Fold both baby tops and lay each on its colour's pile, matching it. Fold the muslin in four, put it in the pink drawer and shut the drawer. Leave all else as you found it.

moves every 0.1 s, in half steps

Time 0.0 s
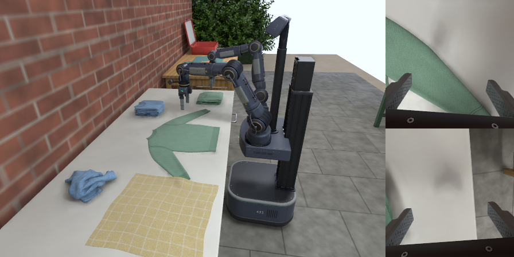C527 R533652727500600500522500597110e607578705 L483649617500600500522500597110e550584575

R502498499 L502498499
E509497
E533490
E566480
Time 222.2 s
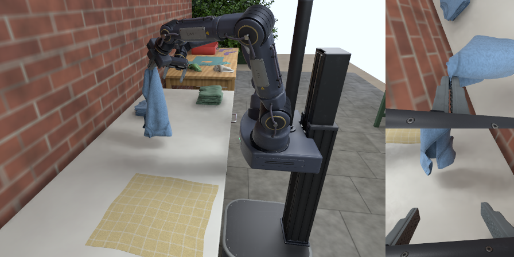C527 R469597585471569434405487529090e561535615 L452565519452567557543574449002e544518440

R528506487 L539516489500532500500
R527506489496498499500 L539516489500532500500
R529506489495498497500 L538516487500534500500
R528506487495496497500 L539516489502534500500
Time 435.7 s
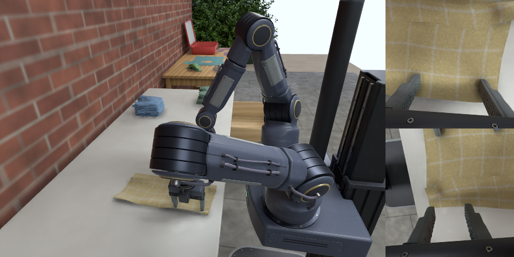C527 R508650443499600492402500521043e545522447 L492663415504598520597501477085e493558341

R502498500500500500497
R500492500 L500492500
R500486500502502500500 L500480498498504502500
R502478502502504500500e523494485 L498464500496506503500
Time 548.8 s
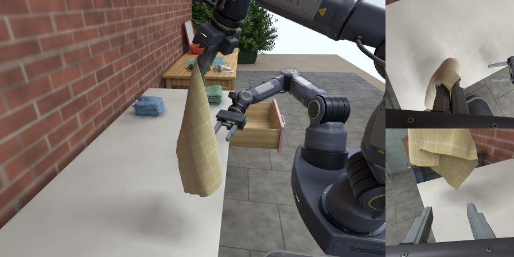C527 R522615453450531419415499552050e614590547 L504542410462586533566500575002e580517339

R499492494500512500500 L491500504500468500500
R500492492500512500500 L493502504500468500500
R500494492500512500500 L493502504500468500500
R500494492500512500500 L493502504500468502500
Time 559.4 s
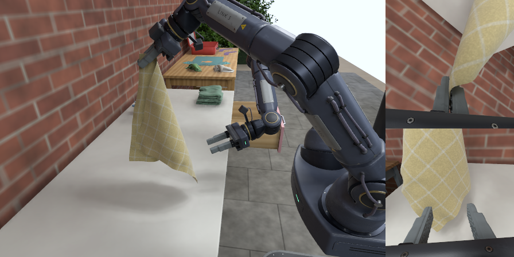C527 R511617440406531485484500599050e567553512 L461540430424564512520541411002e550528364

R494504493500508500500 L491496504479522508500
R493502493500508502500 L491496504479522508500
R493502495502508500500 L491496504480522510500
R494502493500506500500 L491498504480520510500
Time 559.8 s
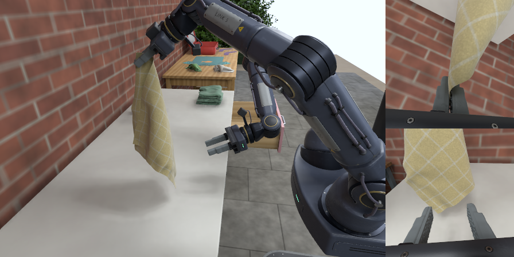C527 R509618439405531492491500600050e563555508 L458540431422561515501526403002e549529363

R494502493500506500500 L493496504477520509500
R495504495500508500500 L493498504477520509500
R495504495500508500500 L491496506479522508500
R495502495500506500500 L491498504481520508500
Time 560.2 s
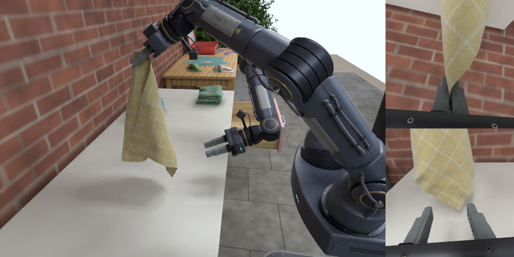C527 R507619438405531496496500600050e559557505 L455540432421559518485509402002e548530364

R495502495500506500500 L493496504483516507500
L496498503487512507500
R499500496500502500500 L498498502491510506500
hold
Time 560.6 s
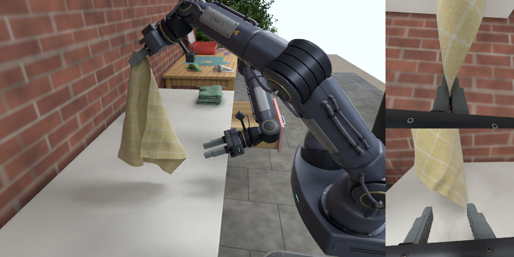C527 R506619437405531499499500600050e557558503 L454540433420557519476500403002e547531364

hold
hold
hold
hold
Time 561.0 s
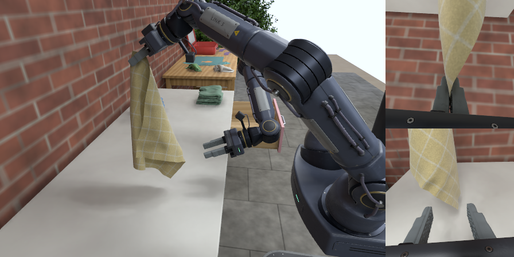C527 R506619437405531499499500600050e557558503 L454540433420557519477500403002e547531363

hold
R502500502
hold
hold
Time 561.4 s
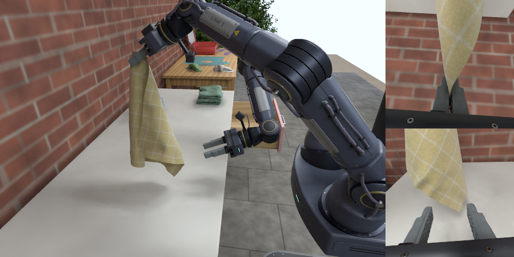C527 R506619437405531499499500600050e557558503 L454540433420557519477500403002e547531363

hold
hold
hold
hold
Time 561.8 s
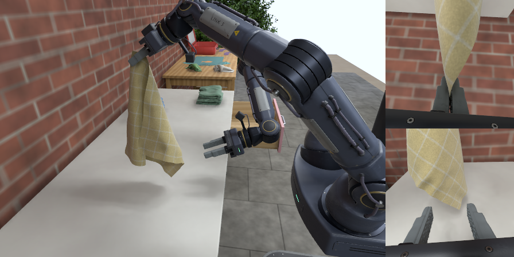C527 R506619437405531499499500600050e557558503 L454540433420557519477500403002e547531363

hold
hold
hold
hold
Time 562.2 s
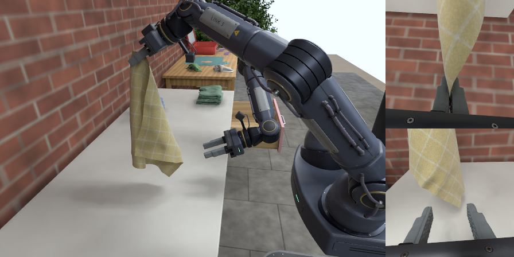C527 R506619437405531499499500600050e557558503 L454540433420557519477500403002e547531363

hold
hold
hold
hold
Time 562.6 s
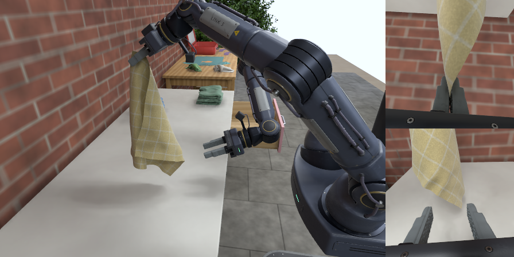C527 R506619437405531499499500600050e557558503 L454540433420557519477500403002e547531363

hold
hold
hold
hold
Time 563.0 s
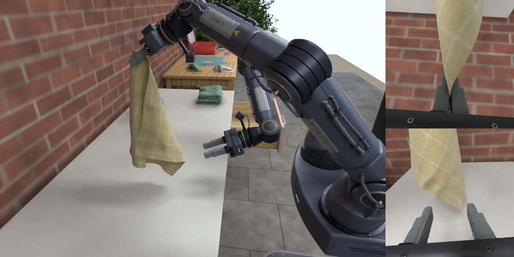C527 R506619437405531499499500600050e557558503 L454540433420557519477500403002e547531363

hold
hold
hold
hold
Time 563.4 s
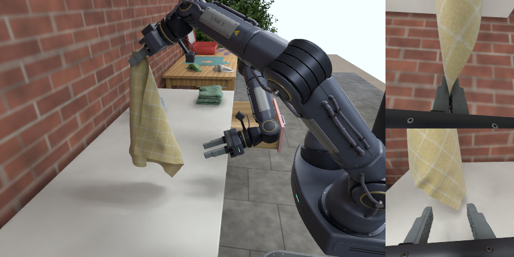C527 R506619437405531499499500600050e557558503 L454540433420557519477500403002e547531363

hold
hold
hold
hold
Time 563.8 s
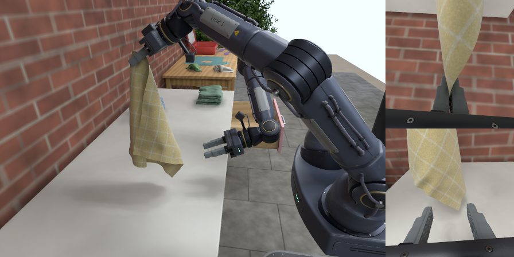C527 R506619437405531499499500600050e557558503 L454540433420557519477500403002e547531363

hold
hold
hold
hold
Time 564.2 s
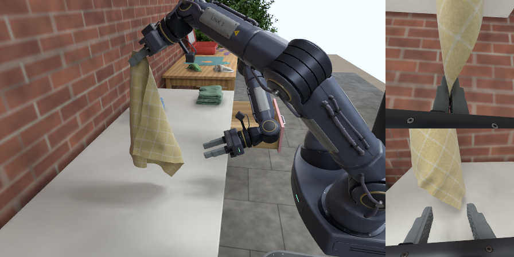C527 R506619437405531499499500600050e557558503 L454540433420557519477500403002e547531363

hold
hold
hold
hold
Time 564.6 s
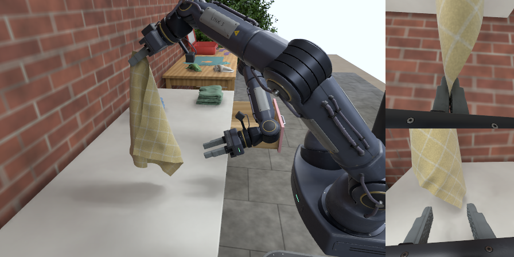C527 R506619437405531499499500600050e557558503 L454540433420557519477500403002e547531363

hold
hold
R508498509502498498500 L501498506
R514498520501494494500 L499500515
R519498533500490488500e555472548 L497504525
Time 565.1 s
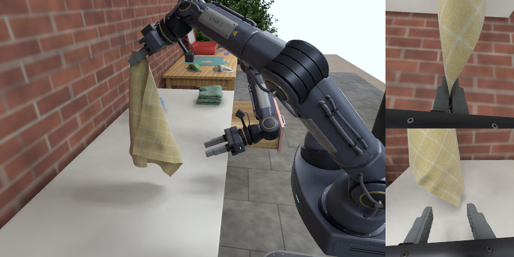C527 R508619439406533497497500600050e560556506 L454540434420557519477500403002e547531365

R522498540501488485500e571466557 L498508529
R523500544503486483500 L501510524
R519500545503486483500 L502512520500500500500
R517500545503486483500 L502516512
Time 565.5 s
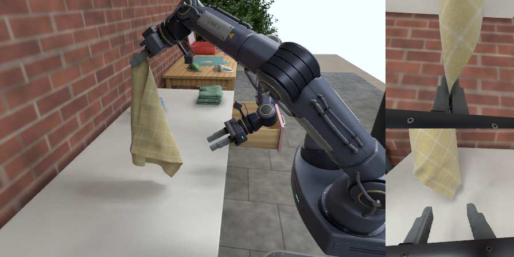C527 R512619450412545488486499599050e577547516 L453543440420557519477500403002e545533370

R515498546502484481500 L503520505500500498500
R513498544504484479500 L510524500
R509498547506482478500 L515528495499500496500
R507500545506480478500 L521532492499500496500e498500480
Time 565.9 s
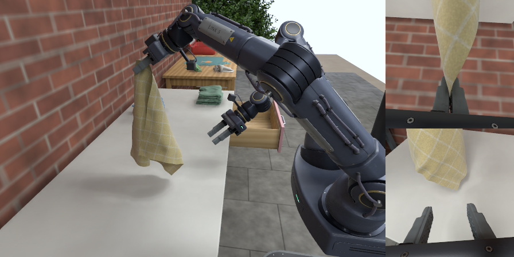C527 R514619460422558479474498596050e596535517 L455548440421559519477500403002e545533368

R503500546506482478500 L527534491499500496500e499498476
R502500540506484480500 L529536490499500496500
R501498535506482480500 L531536490499500496500
R500498529507484482500 L530536488499500496500
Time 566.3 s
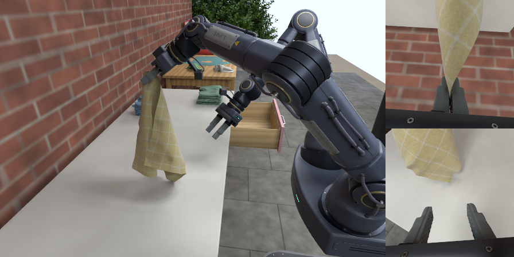C527 R514620469434570473461499592050e604525508 L461557439423561518477500403002e547531363

R499496525505486485500 L528536488499500496500
R499500525505488485500 L530536488499500494500
R497502525507490484500 L534538487499500494500
R497504523507490486500 L534538487499500494500
